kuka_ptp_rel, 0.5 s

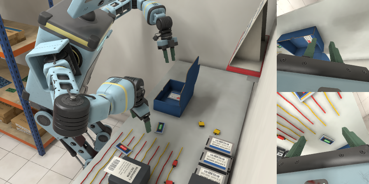R joints 127 66 -115 137 78 -67 32, 376 -243 97, 14 14 -98, -66 76 1, 102. L joints 142 60 -123 119 95 -56 5, 483 248 157, 23 -26 -94, 76 65 1, 36. Torso joints 419. Base. Camera 477 -1034 806, -11 82 -57, 99 14 -1

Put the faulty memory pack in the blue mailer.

R: PTP_REL {A1 -2.58, A2 25.77, A3 -2.07, A4 5.44, A5 -0.87, A6 -0.63, A7 -34.87}
